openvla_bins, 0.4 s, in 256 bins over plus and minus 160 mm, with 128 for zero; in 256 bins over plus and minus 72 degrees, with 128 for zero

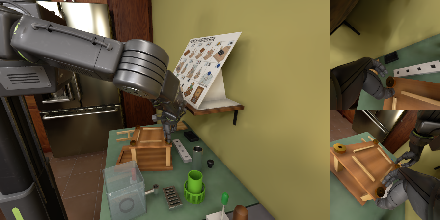R 14 127 733, 4 96 28, -17 -27 95, 38, tips 13 14 104, 20 64 105, 5 65 105, -9 34 55, -18 33 50. L 10 69 883, -4 95 30, -71 18 -68, 38, tips 13 -14 104, 20 -65 105, 5 -65 105, -8 -34 55, -18 -33 50. Base. Camera 549, -2 -93 -36

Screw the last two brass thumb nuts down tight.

128 136 131 128 128 128 104 128 132 128 128 125 128 128 125 128 128 128 128 128 128 128 127 136 130 128 128 127 103 128 124 128 128 132 128 128 132 128 128 128 128 128 128 128 128 128 128
